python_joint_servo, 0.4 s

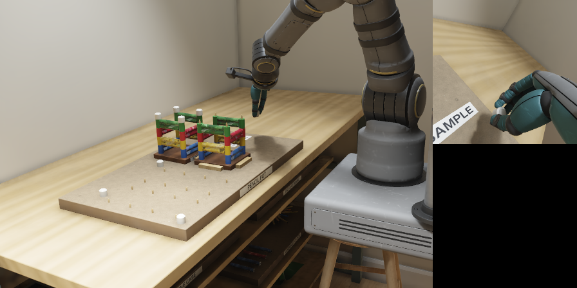R joints 97 -23 87 133 -36 25 104, 432 -127 908, 25 -7 -97, 26 -96 13, 10, tips 12 28 104, 18 50 105, 3 51 105. Torso joints 476. Base. Camera -145 999 1230, 50 -81 -31, -86 -52 -5
arm.servo_j([1.692, -0.401, 1.525, 2.313, -0.628, 0.429, 1.820])
arm.gripper.move(0.010)
arm.move_thumb(0.012, 0.028, 0.104)
arm.move_index(0.018, 0.050, 0.105)
arm.move_middle(0.003, 0.051, 0.105)
torso.move(0.476)
base.move(0.000, 0.000, 0.000)

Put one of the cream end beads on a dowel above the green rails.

arm.servo_j([1.001, -0.530, 1.103, 2.408, -0.524, 0.573, 1.861])
arm.gripper.move(0.000)
arm.move_thumb(0.012, 0.032, 0.103)
arm.move_index(0.018, 0.048, 0.105)
arm.move_middle(0.003, 0.050, 0.104)
